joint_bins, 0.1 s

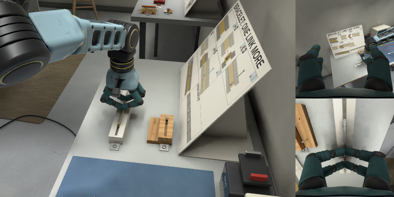R joints 120 -8 -126 71 -44 65 72, 478 77 34, 1 5 -100, -97 23 0, 0, tips 19 -5 109, 19 6 109, -19 6 109, -19 -6 109. L joints 16 75 50 126 105 -80 94, 386 309 393, 84 -46 -30, -51 -85 -15, 112, tips 19 66 131, 19 -66 131, -19 -66 131, -19 66 131. Torso joints 592. Base. Camera 461 -543 527, 11 79 -60, 99 -11 3

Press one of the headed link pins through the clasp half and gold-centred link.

128 128 128 128 128 128 128 0 128 126 128 128 130 128 128 130 128 128 126 128 128 128 128 128 128 128 128 255 128 128 128 128 128 128 128 128 128 128 128 128 128 128 128 128
